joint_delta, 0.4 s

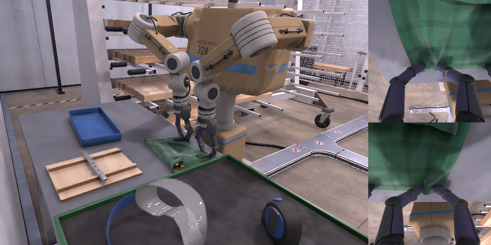R joints 91 -12 -121 98 -54 4 -60, 232 -15 16, -16 4 -99, -20 -98 -1, 23, tips 0 -23 146, 0 16 146. L joints 93 7 -125 111 -56 -2 -90, 262 136 16, -12 1 -99, -16 -99 1, 27, tips 0 24 146, 0 -19 146. Torso joints 581. Base. Camera 904 653 459, -66 -66 -37, -72 69 5

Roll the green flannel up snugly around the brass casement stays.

R500499499499499501500494t500501499i500494500 L499499499499500500499493t500498499i500507500 B500500500
